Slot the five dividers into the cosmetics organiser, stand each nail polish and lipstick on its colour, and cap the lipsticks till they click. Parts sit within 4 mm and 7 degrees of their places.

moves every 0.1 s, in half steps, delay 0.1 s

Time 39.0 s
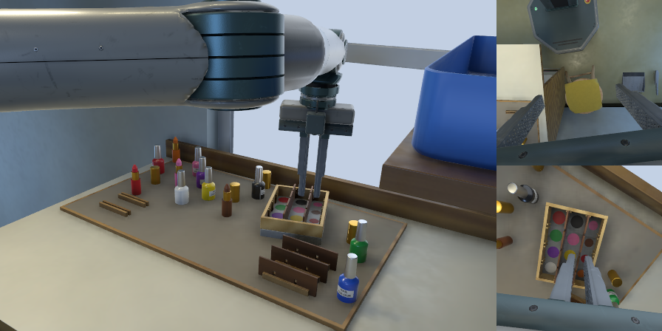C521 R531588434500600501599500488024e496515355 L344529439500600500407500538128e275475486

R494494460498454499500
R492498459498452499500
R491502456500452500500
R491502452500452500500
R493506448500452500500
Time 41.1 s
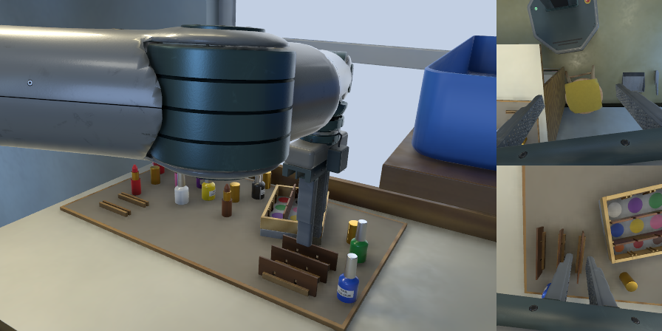C521 R529595403500600500556500583024e495520325 L344529439500600500407500538128e275475487

R525498483500494500500
R517500488
hold
R501498498
hold
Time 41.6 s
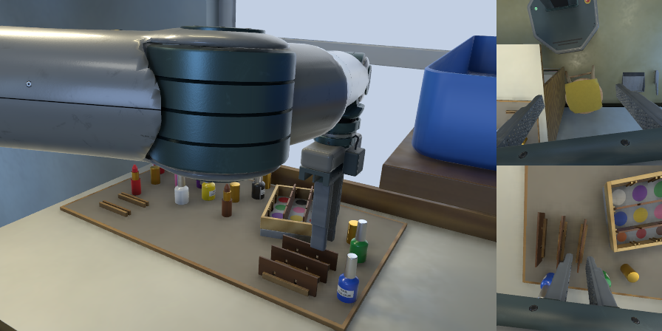C521 R533595400500600500554500584024e495520324 L344529439500600500407500538128e275475486

hold
R486494507
R476492513
R468494518e502492510 Le502502501
R470500517
R479500512
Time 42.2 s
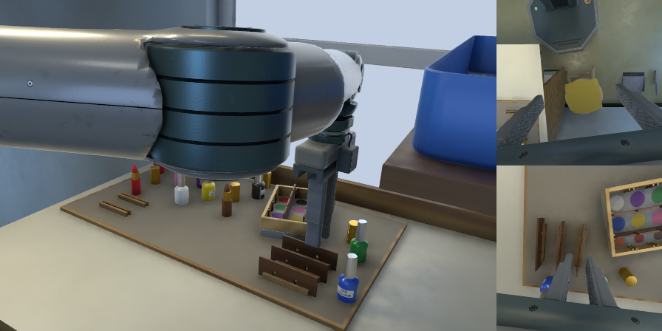C521 R529595403500600500554500584024e495519325 L344529439500600500407500538128e274475486

hold
R494498499502500501500
hold
hold
R498514499
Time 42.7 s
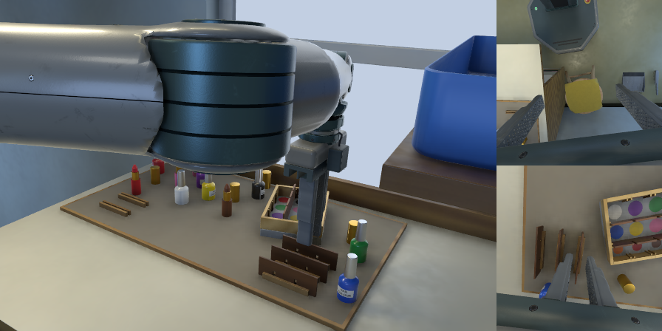C521 R528595404500600500554500584024e495519325 L344529439500600500407500538128e275475486

R498530499
R498536499
R498530499
R498516499
R496506498500500500476
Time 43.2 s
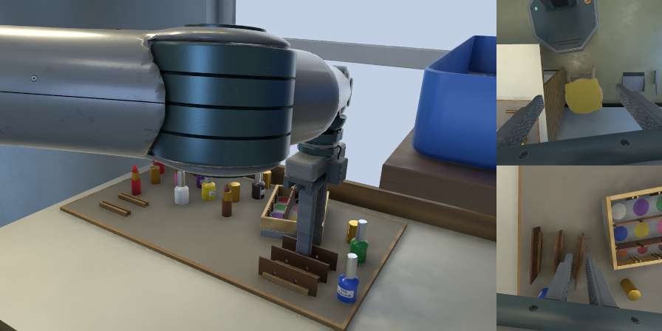C521 R528601404500600500554500584024e495520326 L344529439500600500407500538128e274475486

hold
hold
hold
R498494499
R498480499
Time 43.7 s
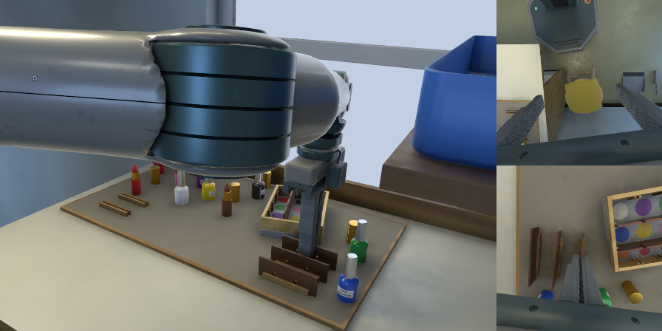C521 R528602404500600500554500584002e495520326 L344529439500600500407500538128e274475486

R498464499500504500500
R498456499500522500500
R497454501500546500500
R497456503500568500500
R497456507500582500500
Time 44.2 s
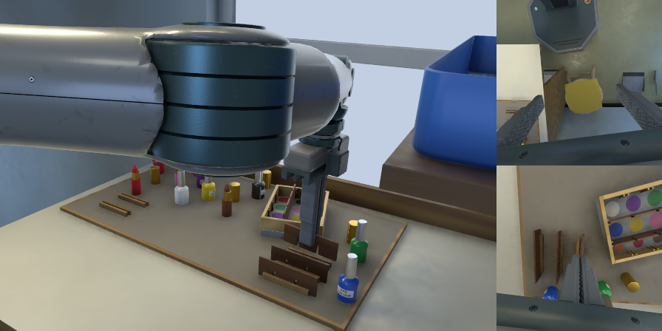C521 R528595404500600500567500574002e495519325 L344529439500600500407500538128e274475486

R497460512498588499500
R497464516498588499500
R496468523500590500500
R495472526500590500500e503488528
R493476530500590500500e503486532
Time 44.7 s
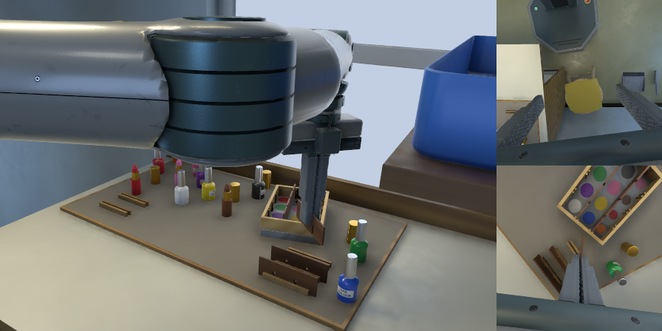C521 R527587407500600500599500517002e495518329 L344529439500600500407500538128e274475486

R492480532500590500500e503486532
R493484534501590498500
R493486539501590498500
R494488541500590500500
R494492543500590500500
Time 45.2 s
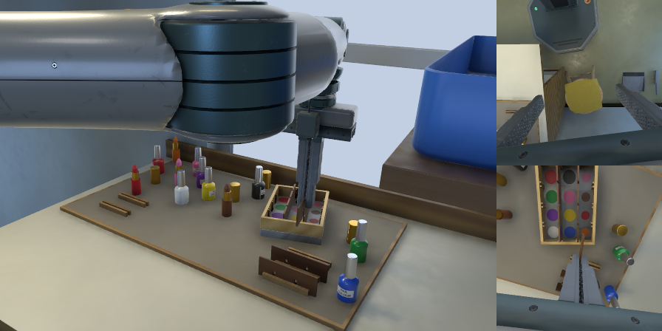C521 R526583416500600500583500445002e496515336 L344529439500600500407500538128e275475486

R493494541500592500500
R492496538501592498500
R494498532501590498500e501492538
R495500531500590500500
R495506531500590500500
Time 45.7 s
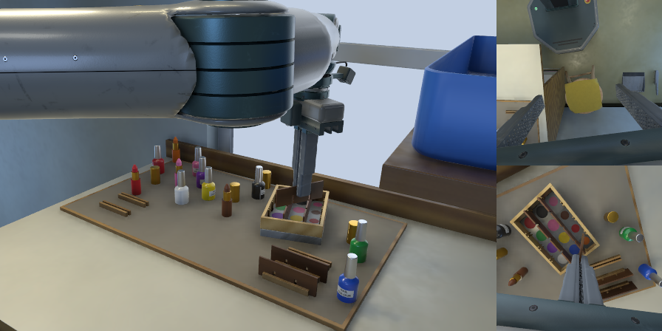C521 R526583424500600500535500406002e496514344 L344530439500600500407500538128e275475486

R494514532500588500500
R494520524500574500500
R495520515501556498500
R498512505501532498500
hold
